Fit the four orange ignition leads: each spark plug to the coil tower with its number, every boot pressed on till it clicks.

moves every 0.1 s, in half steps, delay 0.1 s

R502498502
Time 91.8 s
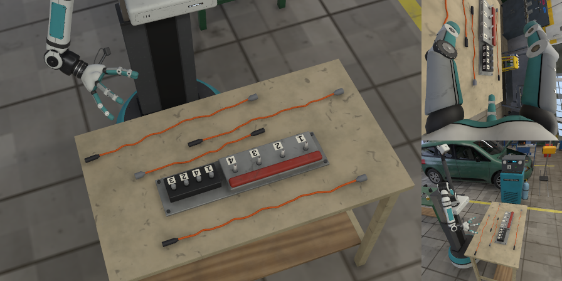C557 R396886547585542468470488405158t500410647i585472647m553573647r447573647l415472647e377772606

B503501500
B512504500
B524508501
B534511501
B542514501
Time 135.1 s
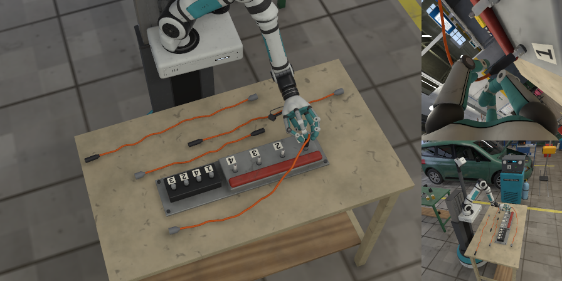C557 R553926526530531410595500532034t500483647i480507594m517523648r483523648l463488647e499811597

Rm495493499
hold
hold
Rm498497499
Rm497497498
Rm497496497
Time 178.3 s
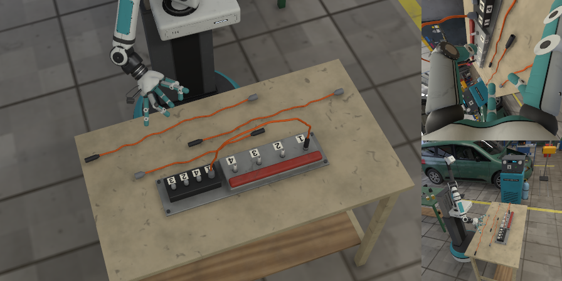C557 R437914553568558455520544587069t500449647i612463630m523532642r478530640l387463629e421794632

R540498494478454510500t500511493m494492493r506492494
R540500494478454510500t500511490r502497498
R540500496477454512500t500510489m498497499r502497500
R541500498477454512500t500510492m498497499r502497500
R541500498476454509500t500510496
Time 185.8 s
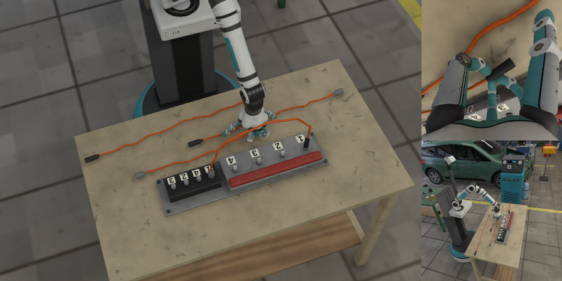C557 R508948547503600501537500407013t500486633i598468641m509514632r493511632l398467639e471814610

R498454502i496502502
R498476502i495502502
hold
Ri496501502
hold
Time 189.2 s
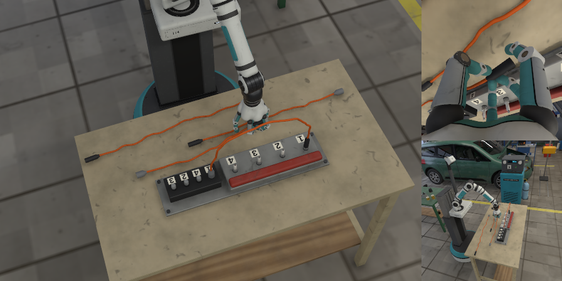C557 R507938547505600492538491408013t500486633i549484651m509514632r493512632l442481654e467805619

R490462500470494488500
R488464500466494485500
R488466500466494485500
R488470500469494484500
R488474498469494484500
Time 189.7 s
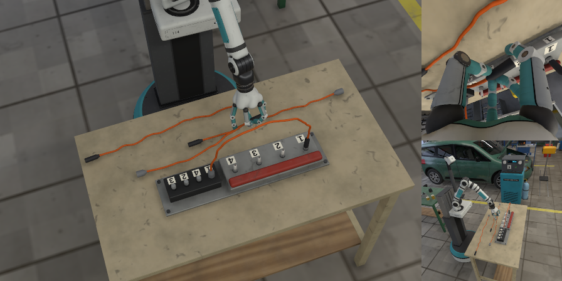C557 R505929546517592465540461417013t500486633i549484651m509514632r493512632l442481654e460796630

R486478497466492485500
R486480497465492489500
R485482495465492493500
R483484493464494495500
R485486493464494499500
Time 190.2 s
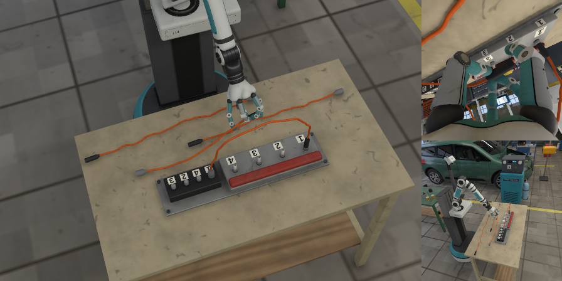C557 R503923544529575440540434437013t500486633i549484651m508514632r493512632l442481654e457793634

R485488493465494503500
R485488491464494507500
R485490491465494511500
R484492491467494514500
R484490489468496516500
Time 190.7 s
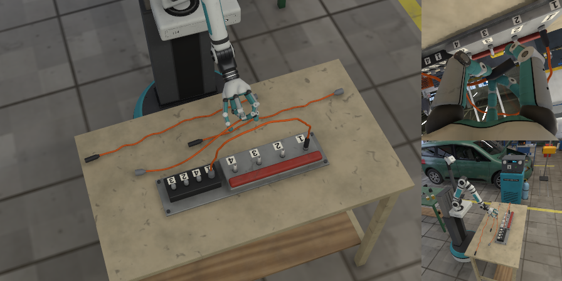C557 R499920541530554422548420463013t500486633i549484651m508514632r493512632l442481654e459795630

R482490486468496518500
R483490484469496520500
R481490482471496523500
R482490480471496523500
R482490480471496523500
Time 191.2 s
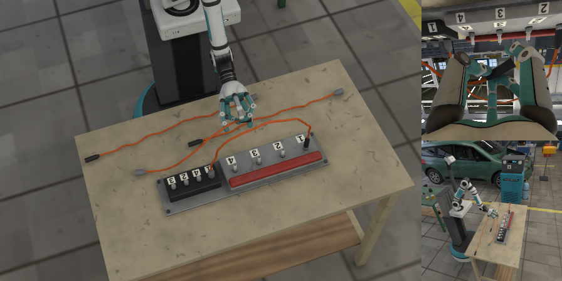C557 R495917536525536410564424488013t500486633i549484651m508514632r493512632l442481654e462800623

R480490476473496523500
R481488472475494526500
R482490468476494528500
R483492464478494528500
R483494460478494528500
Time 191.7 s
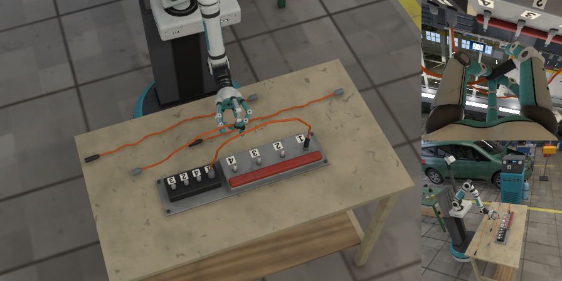C557 R491915528524520405580441507013t500486633i549484651m508514632r493512632l442481654e463805615

R487496455480492529500
R492500449482492529500
R494502446484490531500
R499506445486490532500
R502510447486490528500
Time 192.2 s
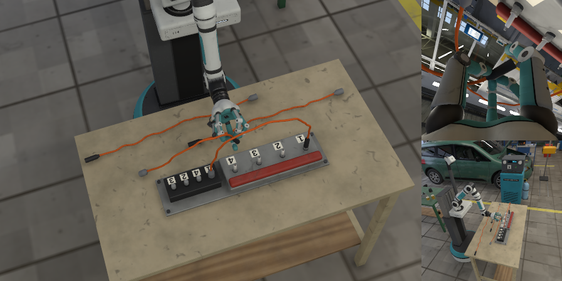C557 R489915514527511404592468522013t500486633i549484651m508514632r493512632l443481654e460813606

R503510452489492524500
R504508460492494521500
R502506468493494517500
R500504478495494513500
R499502484496496509500
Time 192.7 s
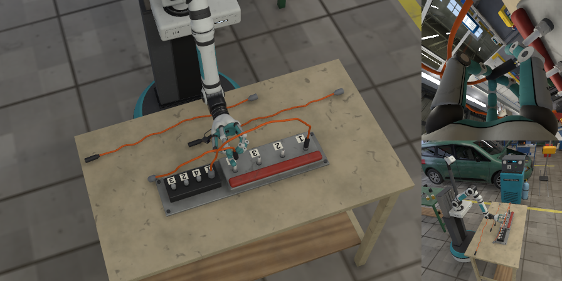C557 R490918503532508406594489531013t500486633i549484651m508514632r493512632l443481654e459819601

R500500492
hold
hold
hold
hold
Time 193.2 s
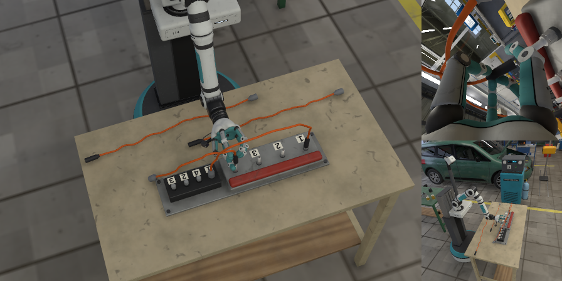C557 R491918501533508406594492532013t500486633i549484651m508514632r493512632l443481654e459819600

hold
hold
R500504500505500505500
R500508498508500510500
R500510498510500510500
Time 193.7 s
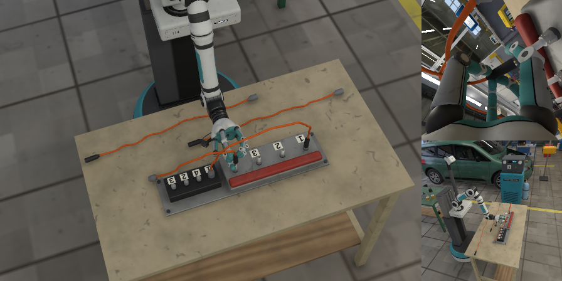C557 R491919501532511406595493532013t500486633i549484651m508514632r493512632l443481654e459819601

R500510498510500510500
R500506500507498507500
hold
hold
hold
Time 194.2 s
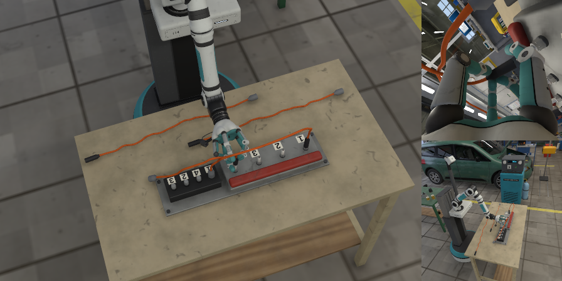C557 R491921500532519407595497532013t500486633i549484651m508514632r493512632l443481654e459818601

hold
hold
hold
R498502502
R498506500
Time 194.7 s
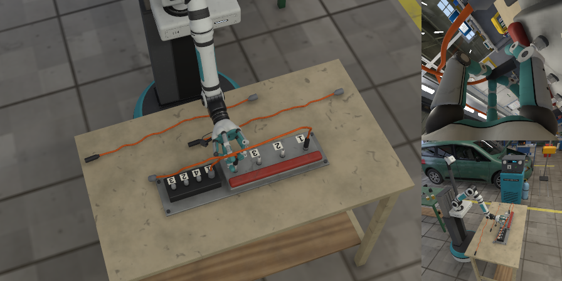C557 R491921500532519407595497532013t500486633i549484651m508514632r493512632l443481654e459818601

R498508500
R498508502
R498508502
R500506502
R500506502
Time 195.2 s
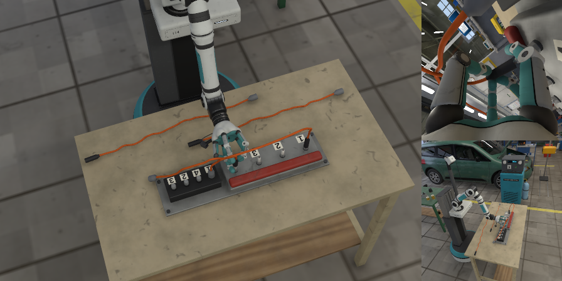C557 R491924500532519407595497532013t500486633i549484651m508514632r493512632l443481654e459820600

R498506502
R497504504
R496504507
R496506511
R494508511
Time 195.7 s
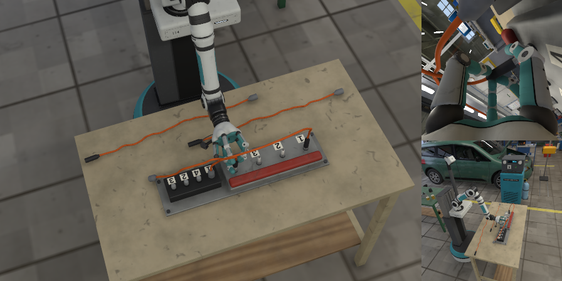C557 R491926501532519407595497532013t500486633i549484651m508514632r493512632l443481654e459821599

R496508507
R497510504
R497512504
R497512504
R500506502
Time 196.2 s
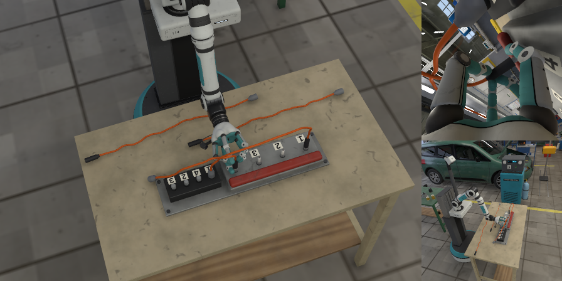C557 R490928502532518407595497532013t500486633i549484651m508514632r493511632l442481654e459822598

R502504502
R501504504
R501504506
R496504507
hold
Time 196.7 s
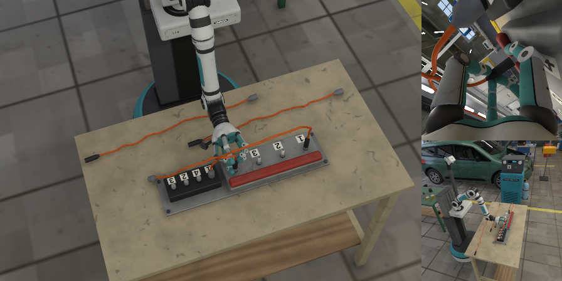C557 R491928502532518407595497532013t500486633i549483651m508514632r493511632l442481654e460823598

R495504503
R494504501
R494504499
R498504498
R500504498
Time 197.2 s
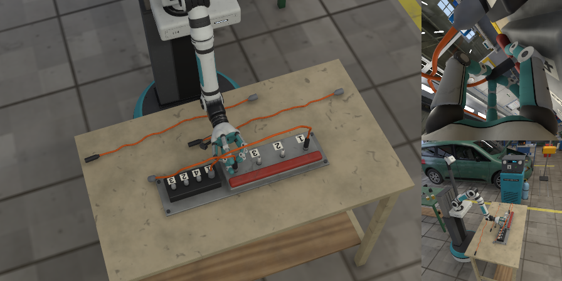C557 R490928502532518407595497532013t500486633i549484651m507514632r493511632l442481654e459823597

R502504500
R502504502
R501506504
hold
R497506504
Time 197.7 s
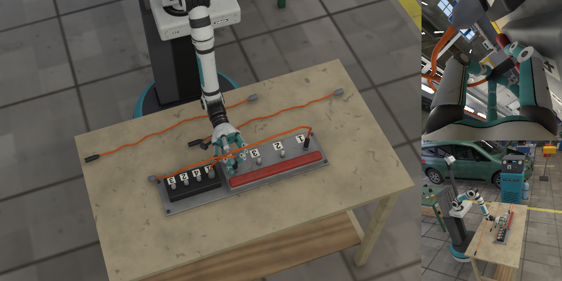C557 R491928502532518407595497532013t500486633i548483651m507514632r493511632l442481654e460823597

Rm498494496l503501500
Rr503496497
hold
Rl503501500
hold
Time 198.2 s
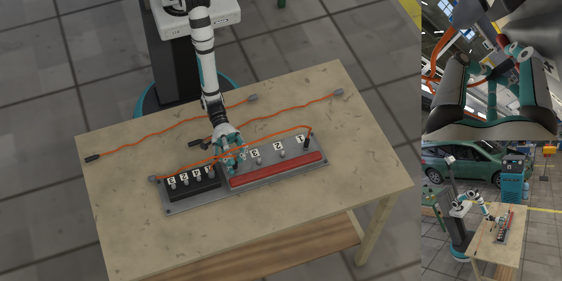C557 R491929502532518407595497532013t500486633i548484651m507514632r493512632l444481654e460823597

Rm498494497
hold
R499502504
R499500504
R499498504l501501499
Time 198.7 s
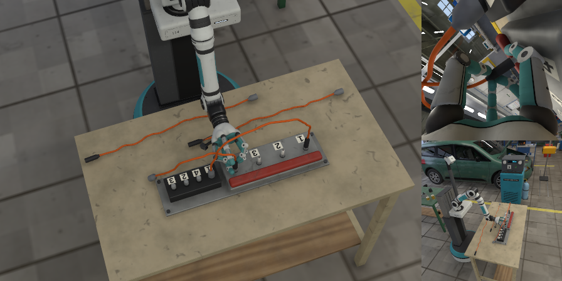C557 R491929502532518407595497532013t500486633i548484651m507514632r493512632l446482654e460823598

R498496502i500501500
Rl501501499
Rl502501499
Rl503501499
Rl503501499
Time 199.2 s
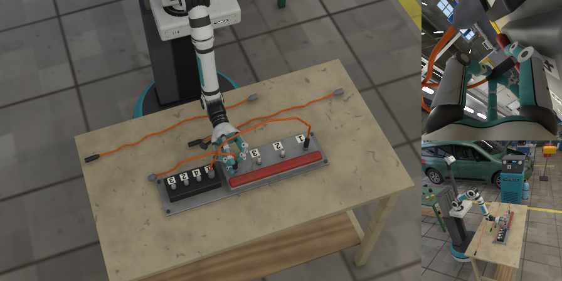C557 R490928502532519407595497532013t500486633i549484651m508514633r493512632l449483653e459822598

hold
Rt500495505i497501499m502503499r497503500l503501499
Rl503501499
R500498502t500494506m505503502r495504503l503501499
Rt500494505i497501499m507504504r495505504l503501499
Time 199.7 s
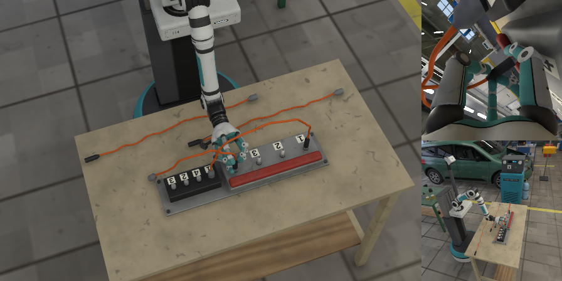C557 R490928502532519407595497532020t500482637i546485650m509517632r491514632l454485651e459822598

Rt500495505i497502499m506505504r495506504l503501499
Rt500495505m504506504r496506504l503501499
Rt500496504m504507503r496506503l503501499
Rt500495504m504507503r496506503l503501499
Rm504507503r495507503l503501499
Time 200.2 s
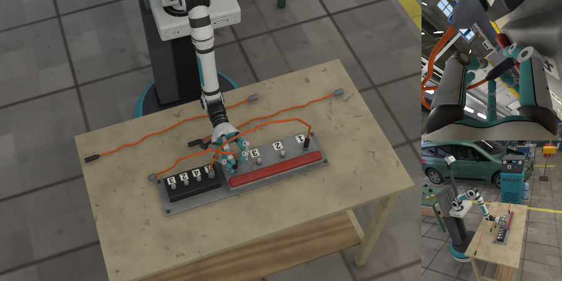C557 R491928502532519407595497532039t500474645i545485650m517524638r485522638l457486650e459822598

Rm504505502r495507503l503501499
Rr496506502l503501499
Rm501502501l502501499
Rl502501499
R497496504l502501498
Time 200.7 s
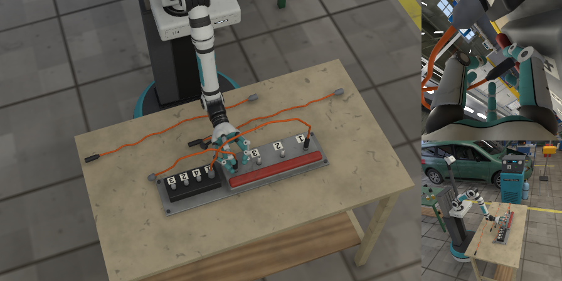C557 R491928502532519407595497532052t500471647i545485650m521530640r479530641l461487648e459822598

R496494511502500500500
R492492521504500503500
R487490534507500504500
R483488544509500504500
R481486545511500506500r500500501
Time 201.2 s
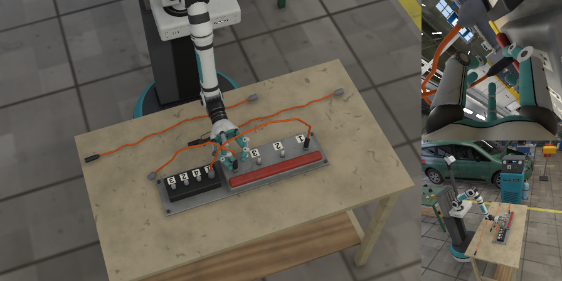C557 R489927507532523408595498532053t500471647i544486649m521531641r479530641l463488646e458817602

R481486543511500506500m500498503r501498503
R485488536509500506500m498496502r502496502
R489492526505500503500m498495502r502496502
R493496515m499497502r501498502
Rm500499503r500500503
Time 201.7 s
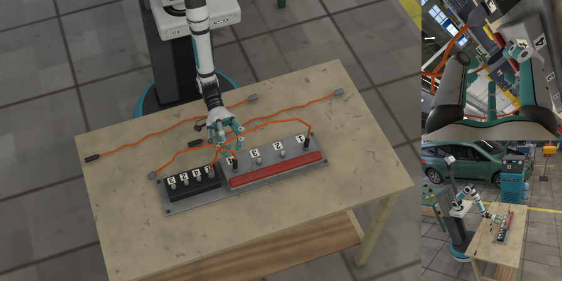C557 R485925516531531410595500532048t500471647i544486649m520527643r480527644l463488646e456810608

Rm501501503
hold
Rr500500501
Ri488504499
Ri493502502
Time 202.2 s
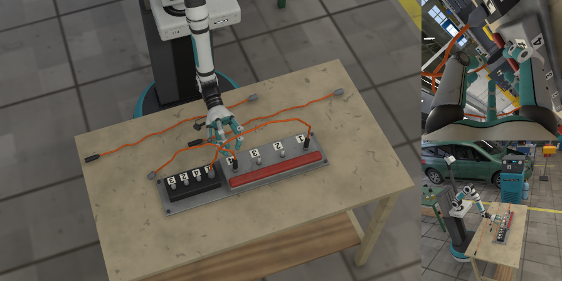C557 R485925517531531410595500532050t500471647i542487649m521528647r480528647l463488646e456810608

Ri485505496
Ri485505495
Ri485505495
Ri485504494
Ri486504493
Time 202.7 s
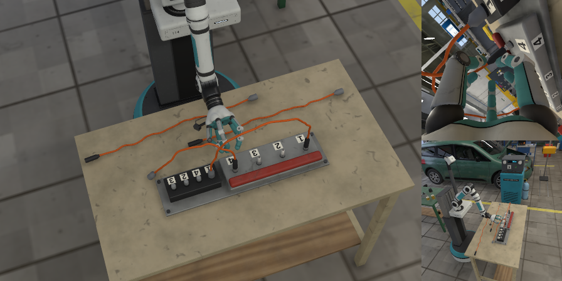C557 R485925517531531410595500532050t500471647i521494644m521528647r480528647l463488646e456810608

Ri486504492
Ri487504491
Ri488504491
Ri488504490
Ri489504490
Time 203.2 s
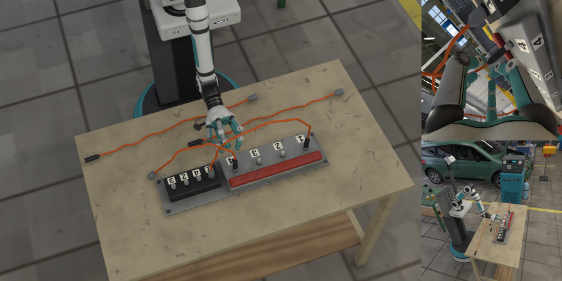C557 R485925517531531410595500532050t500471647i501500631m521528647r480528647l463488646e456810608

Ri490503489
R501498496i490503488
R503500486i491503488
R507502475i492503488
R509502465i493503487
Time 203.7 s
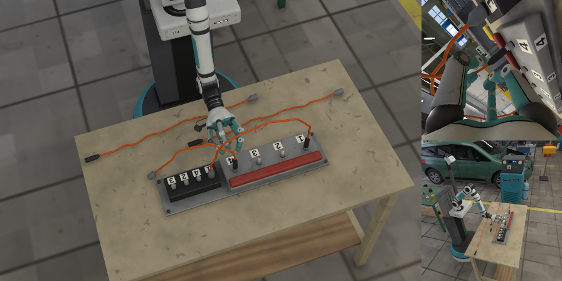C557 R486925513531531410595500532050t500471647i487504614m521528647r480528647l463488646e457811607

R511502464i493502487
R511502467i495501488
R507502475i497501490
R506500481i499500492
R502500488i500500494
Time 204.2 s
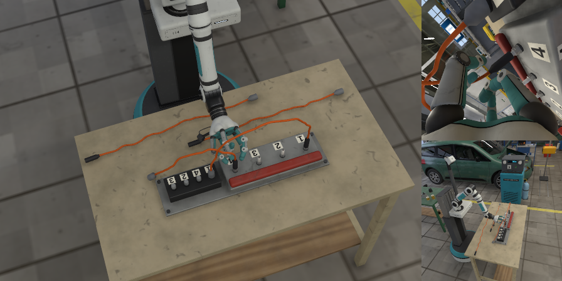C557 R489926505531531410595500532050t500471647i480507597m521528647r480528647l463488646e458815604

Ri500500496
hold
hold
Rt500508500m495493500r505493500
Rt500512500m496494501r504494501
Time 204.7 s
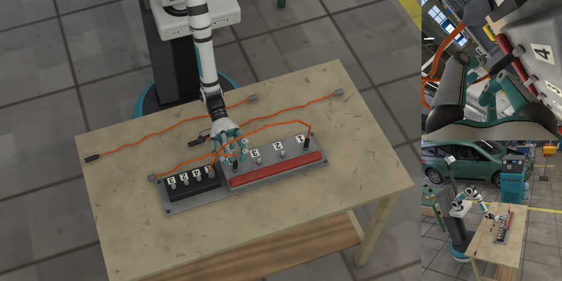C557 R489926505531531410595500532047t500473647i480506594m520527647r481527647l463488646e458815603

Rt500511500m496494501r504494501
Rm495493500r505493500
Rm495493499r505494499
Rm496495499
hold
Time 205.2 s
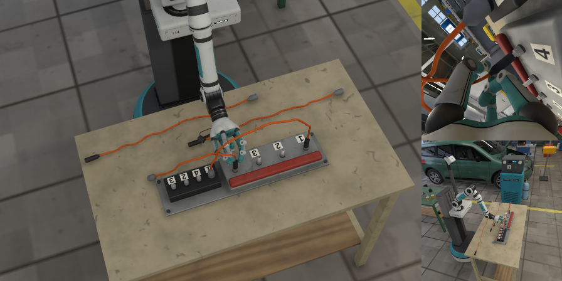C557 R489926505531531410595500532024t500484647i480506594m513517647r488518647l463488646e458815603

hold
Rm498498499
Rm498497499r500499500
Rm497497499
Rm498497498
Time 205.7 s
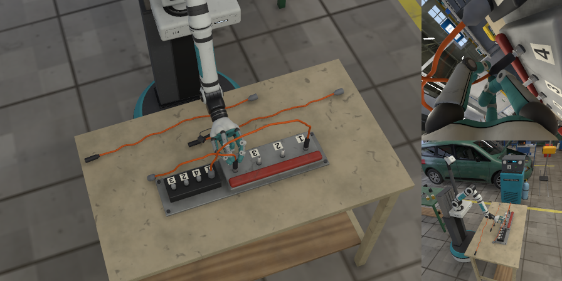C557 R489926505531531410595500532022t500484647i480506594m512517647r488517647l463488646e458815603

Rt500511498m500500499r504494500
Rt500514497m496494500r509488493
Rm492488492r509488492
Rt500516493r509488492
Rt500521488r508488492
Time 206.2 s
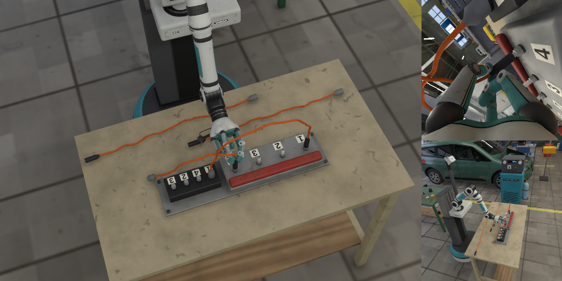C557 R489926505531531410595500532013t500490648i480506594m510516646r492511645l463488646e458815603

Rt500524485r508488491
Rt500527480
Rt500527478
Rt500527478m492487492r507487491
hold
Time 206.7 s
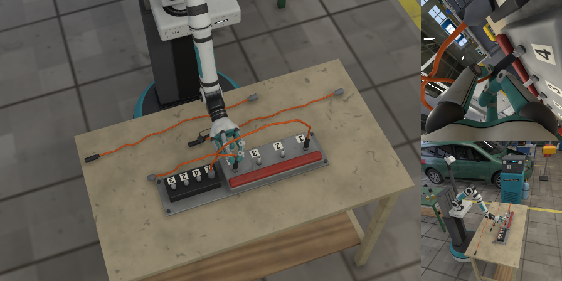C557 R489926504531531410595500532013t500494646i480506594m511518646r493514645l463488646e458815603

hold
hold
R500500502
R502502500
hold
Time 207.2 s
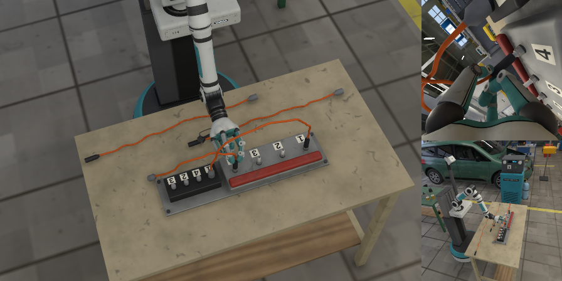C557 R489926504531531410595500532013t500494646i480506594m511518646r493514645l463488646e458815603

R503502505
R503502507
R499502506
R497502505
R495502503
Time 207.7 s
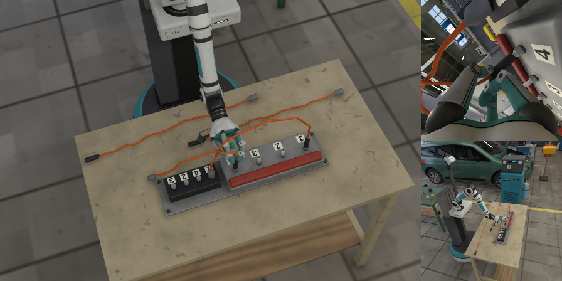C557 R489926505531530410595500532013t500494646i480506594m511518646r493514645l463488646e458815603

R496504501
R498504500
R500504498
R502504498
R504504501
